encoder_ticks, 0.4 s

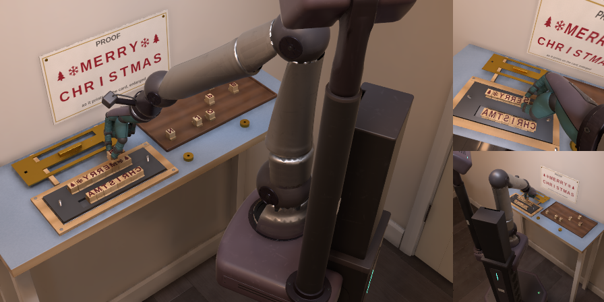R joints 14 0 14 126 -1 16 39, 472 27 79, 11 36 -93, 86 -50 -9, 5, tips 15 32 124, 16 60 125, 6 45 63, -10 43 56, -22 42 51. Torso joints 567. Base. Camera -205 874 1013, 31 -68 -66, -90 -43 2
2213,2048,2206,3483,2036,2234,2486,5,15,32,124,16,60,125,6,45,63,-10,43,56,-22,42,51,567,0,0,2048

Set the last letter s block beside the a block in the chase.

2055,2116,2263,3446,1697,2255,2933,0,17,47,119,18,46,120,6,45,63,-10,43,56,-21,41,51,567,0,0,2048
